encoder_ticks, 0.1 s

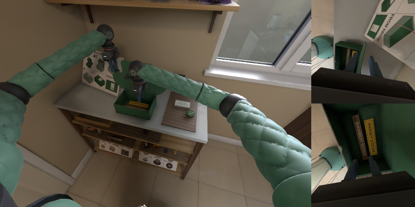R joints 68 8 -76 91 68 -100 -5, 724 203 128, 0 0 -100, 99 -13 0, 33. L joints 69 51 -58 93 77 -106 -61, 840 392 258, 1 0 -100, 99 -13 1, 34. Torso joints 768. Base. Camera 147 20 670, 70 10 -70, 15 -99 0
2825,2135,1186,3078,2816,908,1994,33,2833,2630,1394,3110,2920,847,1351,34,768,0,0,2048

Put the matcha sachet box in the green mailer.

2816,2195,1193,3139,2825,901,1992,33,2833,2630,1394,3109,2920,847,1351,34,767,0,0,2048
